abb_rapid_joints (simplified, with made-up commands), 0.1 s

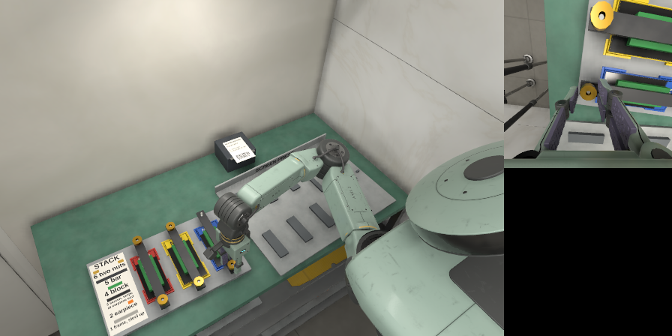R joints 28 94 -77 131 -78 97 7, 507 217 67, 0 0 -100, 99 11 0, 33. Torso joints 589. Base. Camera 62 479 1021, 56 -39 -73, -53 -84 4
MoveAbsJ [27.9,93.7,-76.8,130.5,-78.4,97.3,7.2], v10, fine, tool0;
g_MoveTo 32.9;
Set_torso [588.7];
Set_base [0.0,0.0,0.0];

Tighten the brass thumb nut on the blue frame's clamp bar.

MoveAbsJ [27.8,93.4,-76.5,130.3,-78.3,97.8,-20.9], v20, fine, tool0;
Set_torso [587.1];
Set_base [0.0,-0.1,0.0];
